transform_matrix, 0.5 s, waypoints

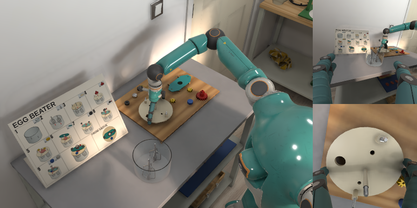R 440 -444 33, -1 -1 -100, -44 -90 1, 126, tips 0 -86 138, 12 86 139, -12 87 139. L 454 196 197, 36 -93 -7, -93 -37 0, 126, tips 0 75 145, 12 -74 147, -12 -74 147. Base. Camera 572 609 1170, -9 -69 -72, -99 13 0
right matrix: 0.898 -0.439 -0.007 0.440 -0.439 -0.898 -0.009 -0.444 -0.002 0.011 -1.000 0.033; gripper: 0.126; thumb: 0.000 -0.086 0.138; index: 0.012 0.086 0.139; middle: -0.012 0.087 0.139
left matrix: 0.024 -0.931 0.365 0.454 -0.065 -0.365 -0.929 0.196 0.998 -0.001 -0.070 0.197; gripper: 0.126; thumb: 0.000 0.075 0.145; index: 0.012 -0.074 0.147; middle: -0.012 -0.074 0.147
base: 0.000 0.000 0.000

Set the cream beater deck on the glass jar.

right matrix: 0.902 -0.432 0.002 0.440 -0.432 -0.902 -0.010 -0.444 0.006 0.008 -1.000 0.054; thumb: 0.000 -0.065 0.147; index: 0.012 0.069 0.146; middle: -0.012 0.071 0.146
left matrix: 0.024 -0.931 0.365 0.453 -0.065 -0.365 -0.929 0.196 0.998 -0.002 -0.070 0.197
